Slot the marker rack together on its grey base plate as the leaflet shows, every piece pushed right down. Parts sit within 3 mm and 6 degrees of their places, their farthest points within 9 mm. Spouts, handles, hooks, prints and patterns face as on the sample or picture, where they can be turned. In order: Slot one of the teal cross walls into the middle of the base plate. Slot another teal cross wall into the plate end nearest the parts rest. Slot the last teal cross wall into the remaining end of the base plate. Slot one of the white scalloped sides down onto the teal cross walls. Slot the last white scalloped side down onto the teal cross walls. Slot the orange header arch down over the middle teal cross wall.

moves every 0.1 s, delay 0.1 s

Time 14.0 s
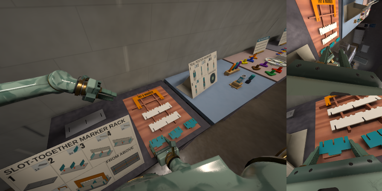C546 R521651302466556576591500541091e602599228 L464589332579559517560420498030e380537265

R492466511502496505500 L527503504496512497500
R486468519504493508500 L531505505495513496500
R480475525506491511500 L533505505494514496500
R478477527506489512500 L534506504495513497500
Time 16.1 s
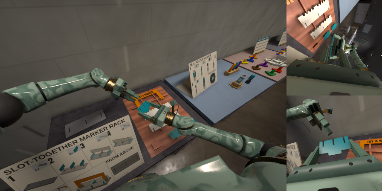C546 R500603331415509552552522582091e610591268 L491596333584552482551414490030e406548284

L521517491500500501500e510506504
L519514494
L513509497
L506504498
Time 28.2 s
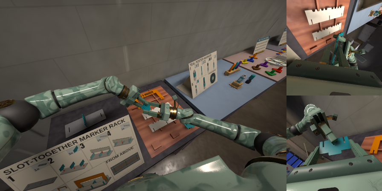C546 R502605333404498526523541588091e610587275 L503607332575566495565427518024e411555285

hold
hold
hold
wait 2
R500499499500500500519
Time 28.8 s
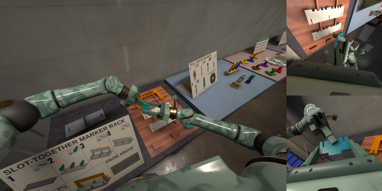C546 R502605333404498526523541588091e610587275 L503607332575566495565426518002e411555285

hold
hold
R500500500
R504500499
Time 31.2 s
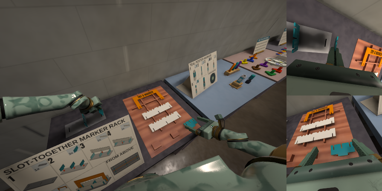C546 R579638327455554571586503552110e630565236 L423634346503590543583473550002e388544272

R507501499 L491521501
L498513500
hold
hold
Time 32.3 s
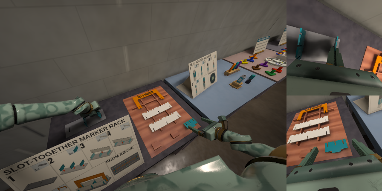C546 R583639327460556573588500548110e629564233 L417643347497589545582477552002e389550273

R495521508 L502507500e504503503
R495523508 L501505500
R495519507 L500503499
R497511504 L499503499499500501500
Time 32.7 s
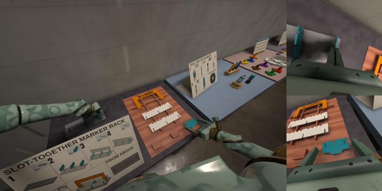C546 R581648331460556573588500548110e626573237 L418647347497589545582476552002e391552273

R498505502 L500503499496500505500
R499502500500500500472 L500504499494499509500
L502505500492499511500
L503506501491500512500
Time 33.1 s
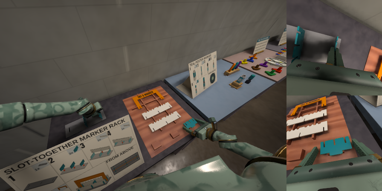C546 R580651332460555573588500548098e625576239 L418647347490590542583484553002e394551276

L503511500494500509500
L501517498497500504500e510517503
L500516497e503517499
Le501510499
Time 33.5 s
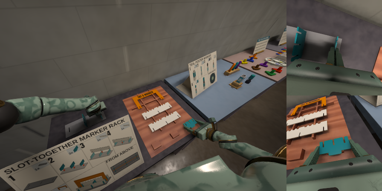C546 R580651332460555573588500548091e624576239 L419648349478591535584500554002e401552282

hold
hold
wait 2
R500499502
hold
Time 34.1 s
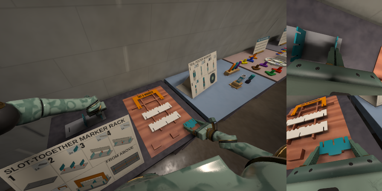C546 R580651332460555573588500548091e624576239 L419648349478591534584500554002e401552282

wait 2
L500507498
L500502499499500500521
L500501499
hold
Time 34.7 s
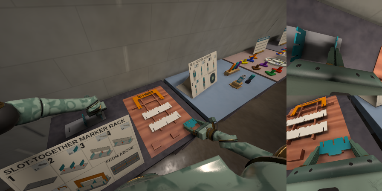C546 R580651332460555573588500548091e625576239 L419648348478591534584500554004e401552281

hold
R500498499 L501497499
R500491500 L500490500
R499483501 L500482500499500499500
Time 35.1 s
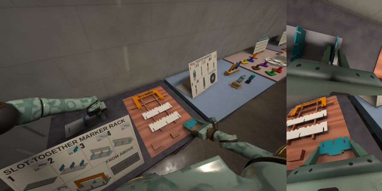C546 R580650332460555573588500548091e625575239 L419648348478592534584501554023e401552281

R491473504499501503500 L504472498498501496500
R481468509499503507500 L509464496496503492500
R467474515499504511500 L513466494494504488500
R456481520498505515500e492518516 L516471494493504485500
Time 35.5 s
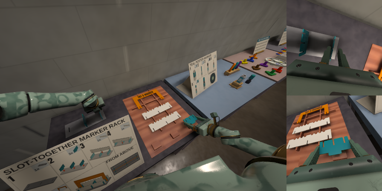C546 R576640334459554573588505546091e628569241 L421636347484594531585497552023e397544279

R452484520497504516500e489523518 L517473494492505484500
R451483517497502516500 L517472493492505484500
R450480514497499515500 L517471492492505483500
R449478511496497514500 L517471492492505483500
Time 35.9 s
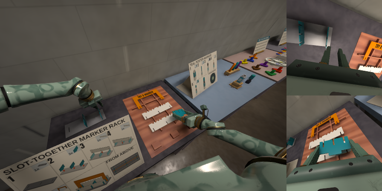C546 R556632342451547574587528540091e624578249 L428624344508598520586483547023e391539275

R449477508496495513500 L517471492492505483500
R450476505497494512500 L517471492492505483500
R450474502497493511500 L517471492492505484500
R450472500497491510500 L516471492492505484500
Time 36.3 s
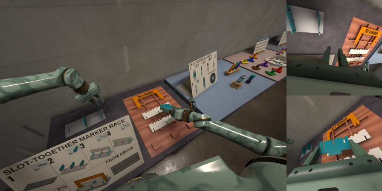C546 R534622346438539568577546543091e620582261 L436611341534594507583467544023e389538273

R452470497498490510500e487502529 L516470493492505483500
R454469494498489509500e487501527 L516471493492505484500
R454467491498488508500e487498530 L517469492492505484500
R455468488499488508500e487494532 L516469492492505484500
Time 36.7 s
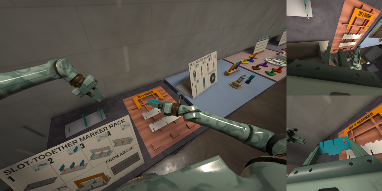C546 R512609345424532557563558551091e614584274 L443598338556583493577452543023e389538274

R456466484500486507500e486491532 L515469492492505483500
R458466481500485506500e486489532 L515470492493505484500
R461466478500485506500 L515470492493505484500
R462465476501485505500 L515469492492505484500
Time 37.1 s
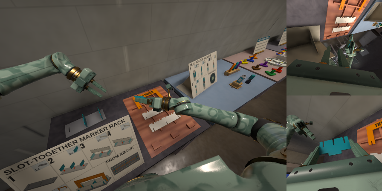C546 R493595339412524540546565561091e608581288 L450585334573565480566440544023e392538276

R465466476501485504500 L516472491492504485500
R468469478501486504500 L518477491493504486500
R476477483501489503500 L518489491496503491500
R484484488501492502500 L517499492
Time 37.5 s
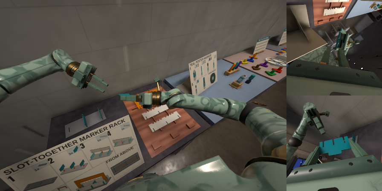C546 R477580329404518521527566570091e600574301 L457572331584544468554431548023e395540278

R493491493 L511502495499500499500
hold
hold
R500500500
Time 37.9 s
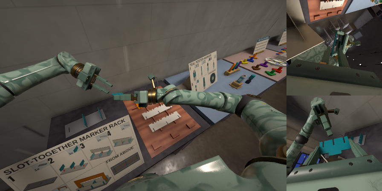C546 R473576326402516514521566572091e598570305 L462572329585541467552430549023e395542278

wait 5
R500500498
hold
R500499499
hold
hold
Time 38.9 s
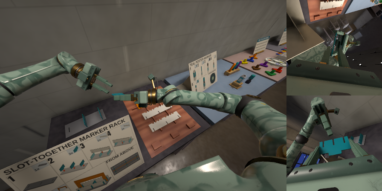C546 R473576325402516514521566572091e598571305 L462572329585541467552430549023e395542278

L507504497
L515508494499501501500
L520510492
L523511491
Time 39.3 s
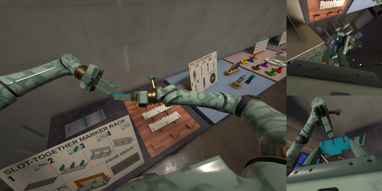C546 R473576325402516514521566572091e598571305 L466575328584541466553431549023e395543278

L519508492
L513506494
L506503497
hold
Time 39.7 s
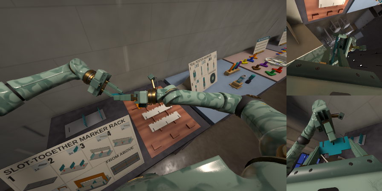C546 R473576325402516514521566572091e598571305 L474578325584541465554431549023e396546279

hold
L500499500500500500476
hold
hold
L500500499
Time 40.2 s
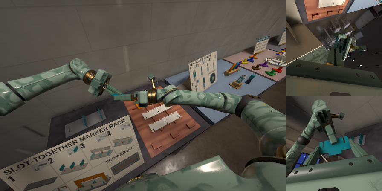C546 R473576326402516514521566572091e598571305 L474578325584541465553431549002e396546279

hold
hold
R500500500500499500519
hold
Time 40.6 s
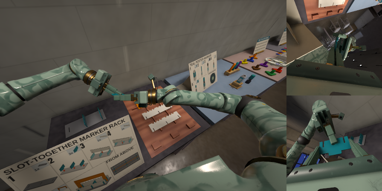C546 R473576325402516514521566572091e598571305 L474578325585541466553431549002e396546279

hold
R501499499
hold
hold
hold
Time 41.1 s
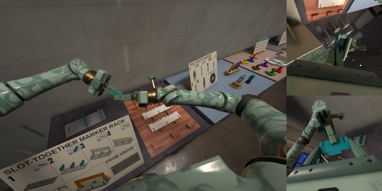C546 R473576326402515514520566572100e598570305 L474578325585541466553431549002e396546278

hold
R504499499
R513498498
R523498496499501499500 L496502499501499501500
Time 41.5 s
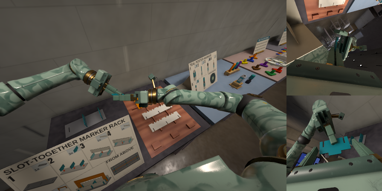C546 R474576325402516513520566572110e599569305 L474578325584541465553431549002e396546279

R533500495497502498500 L490506499502498503500
R529507496493503496500 L480512498503498506500
R514517499489504492500 L469518497505497509500
R502524502486505490464e497508499 L461523498506495511500e479491483
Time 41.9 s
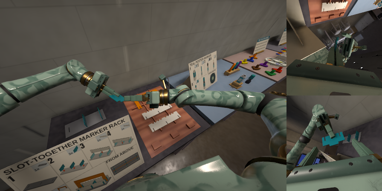C546 R486577324403520515525569568110e609562300 L469582324583546469556432548002e393546276

R499525502485506490500 L456526498507494513500
R500525501486506490500 L455526497507495514500
R502525501486506490500 L455526496507495514500
R502525501486506490500 L454527497507494514500
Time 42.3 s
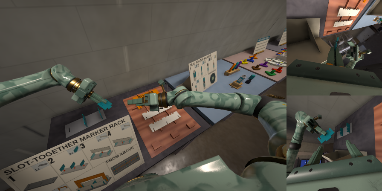C546 R486588325409537517541577549074e607566300 L450593323575563480564439546002e383542268

R502524501487507490500 L454527498507494513500
R503524500487508490500 L453526498507495514500
R504524500487508489500 L453526497507495514500
R505522500487508489500 L454525497508494514500
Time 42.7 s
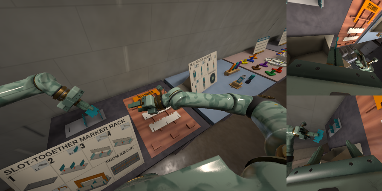C546 R487599326417554517556578526074e604568302 L429605322561579494572448546002e376542258

R506521499488509490500 L454525498508494513500
R507522499489509490500 L453525497507494513500
R507522498489509489500 L452525497507494514500
R508520498489510489500 L453525497507494514500
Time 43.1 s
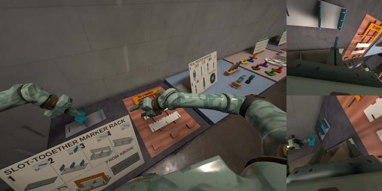C546 R490610326429569515570571503074e600569304 L408616321544590509578458547002e371542249

R508519498489510489500 L453525497507494514500
R509518498490511489500 L453524498508494514500e495502488
R510517497491511489500 L453524498507495513500
R511518498492511488500 L459526497506495511500
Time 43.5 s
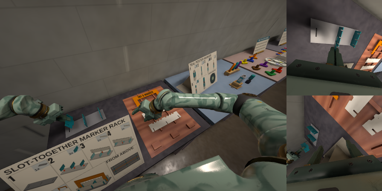C546 R493618325444582513579558479074e595570307 L387628320523595522581469549002e368544242

R511517498492512488500 L469530497505496509500
R511515497493512489500 L482528499503498506500
R512514497494513488500 L493522500
R513513498495513488500 L499513500501499501500
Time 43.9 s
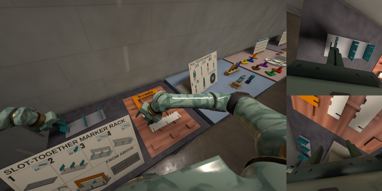C546 R498626324461591510582540458074e591571309 L373640319509595529582476552002e368549241

R512511498495513488500 L500505500
R513511498496513488500
R513510499498513488500
R513509499499514487500
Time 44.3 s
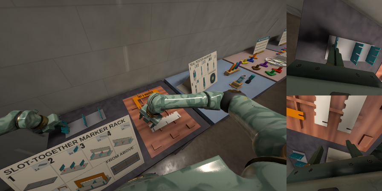C546 R504632323480598509577521440074e586570312 L373644319508595530582477552002e369550242

R512507499499514488500
R512506501501514488500
R512506501502513488500
R511504502503513488500
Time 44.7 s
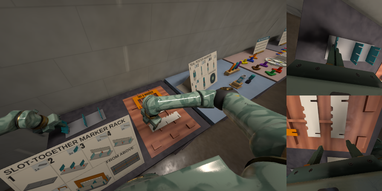C546 R509635323501599510564507424074e580569315 L373644319508595530582477552002e369550242

R511503502503512489500
R509502501503510491500
R506501500502507493500
R504500501501505496500
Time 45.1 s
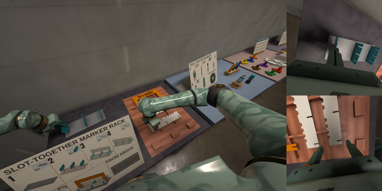C546 R514637324519597512550501413074e574568317 L373644319508595530582477552002e369550242

hold
hold
hold
R500500499
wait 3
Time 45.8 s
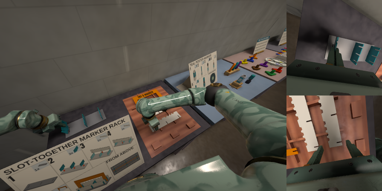C546 R515637324523597512546500411074e572567318 L373644319508595530582476552002e369550242

hold
R501506499 L502503498
R501513499 L503507496499500500500
R501520500 L502507497
R501524500500501500500 L500505499
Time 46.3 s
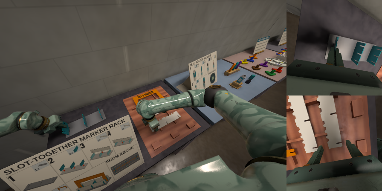C546 R515641324523597512546500411074e572569317 L374646318508595529582477552002e369551242

R501521500 L500504500
R501517500 L500503499
R501513500 L500502499497500504500
R501509500 L501503500494500509500
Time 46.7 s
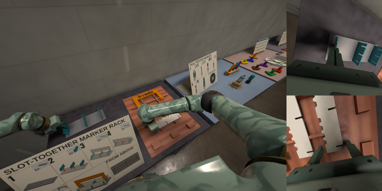C546 R515651324523597512545500411074e571574315 L373647318508595529582478552002e369552243

L503503501492500512500
R500501500500500500471 L504505501492500512500
L503511500495500509500
L502516498497500505500
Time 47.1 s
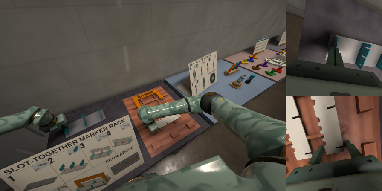C546 R515653324523597512545500411057e570576314 L374647319491598519584498553002e372550250

L501514497
hold
hold
hold
hold
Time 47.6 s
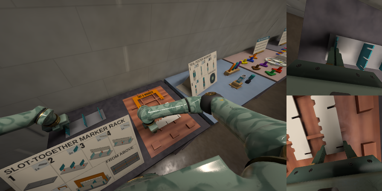C546 R515653324523597512545500411054e570576314 L374649319488598518585501553002e373550253

hold
hold
R499499502
hold
R499500501
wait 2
L501506498
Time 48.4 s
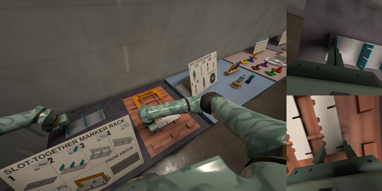C546 R515653325523597512545500411054e570576314 L374649319488598517585501553002e373550253

L501501499499500499522
L501500500
hold
hold
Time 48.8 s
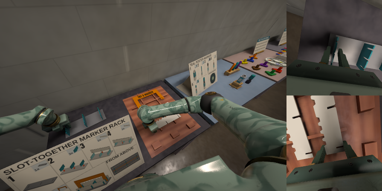C546 R515652324523597512545500411054e571576314 L375649319489598517584501554024e374550252

R500498500 L500498499
R500491500 L499492500
R500481500 L500483500
R497469501501499501500 L505472501501502499500
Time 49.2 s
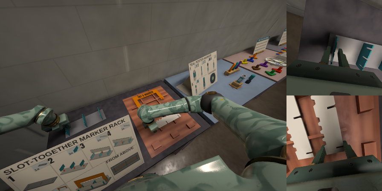C546 R515651324523597512545500411054e571575314 L375647319489598517585501553024e373549252

R493459502502497503500 L510465505501504496500e495480495
R488453505504494506500 L517461510502507492500
R482452507505491508500 L524461514503510489500
R479451508506490509500 L527462515503511488500
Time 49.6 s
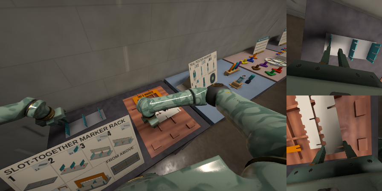C546 R512634326517597517550506414054e573566318 L379633321496598519587494548024e371542249

R478450508506489510500 L527461515503511487500
R478450508506489510500 L528460515503512487500
R477452507506490510500 L528461515503512487500
R475453507506490510500e497486504 L527462515503511487500
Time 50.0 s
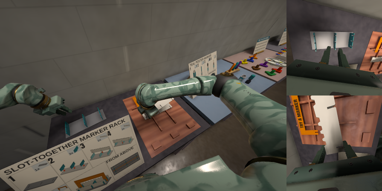C546 R502611329498596527561522424054e575556321 L391616328518596522592475532024e370538249

R471453506507489510500e493488504 L527461514503511487500
R465457504507489510500 L527461514503511487500
R459461503507489511500 L527459514504511487500
R455469501506490510500 L526461514504511488500
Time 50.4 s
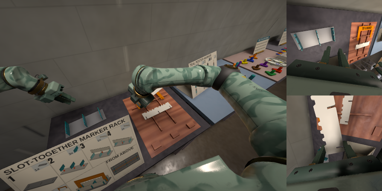C546 R489590331479591535568539438054e571550323 L403598335540589521589456515024e372535252

R451474499506490510500 L527461514503511488500
R447482497506491510500 L527460513503511487500
R446490494506491509500 L526461513503511487500
R444496492505492508500 L527467512503510488500
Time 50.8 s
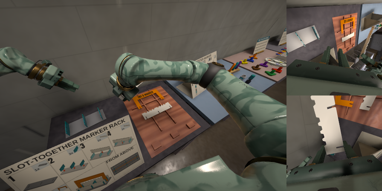C546 R468579331460584537570554453054e558549324 L415581341560578517580440498024e377533259

R446501492504494507500e461516493 L526476511503508490500
R449504492504494507500 L522490508502505494500
R454505492504495506500 L516503504500502498500
R464505493503496504500 L509504501
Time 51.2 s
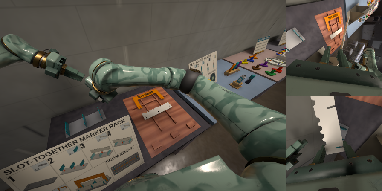C546 R444578328448577538568564464054e541554321 L426570346572568512569429486024e383532267

R476504495502497503500 L503501499
R489502497
R498501499
hold
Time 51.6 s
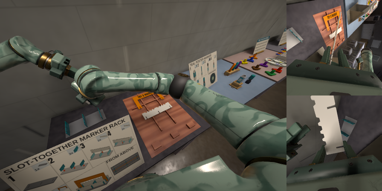C546 R432580326443573537567568469054e533557319 L429571347573568511569429486024e384533268

hold
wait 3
R501500499
hold
hold
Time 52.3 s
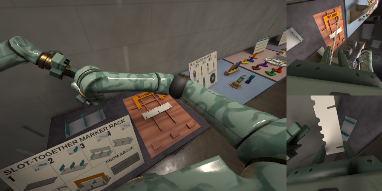C546 R432580326443573537567568469054e533557319 L428571347572568511569429486024e383533268

R501499499
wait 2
L505505501499500497500
L510511502498499495500
L517516502498499496500
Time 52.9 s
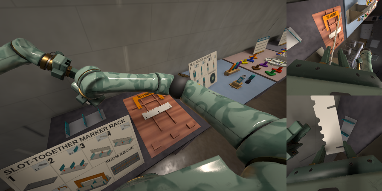C546 R433580326443573537567568469054e533557319 L430573347574566511567427487024e384534269

L521518502498499497500
L518514502
L512509501e503502503
L506504500
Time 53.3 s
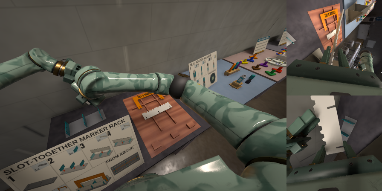C546 R433580326443573537567568469054e533557319 L437580348577563510564424490024e386539270

hold
hold
L500500499500500500476
hold
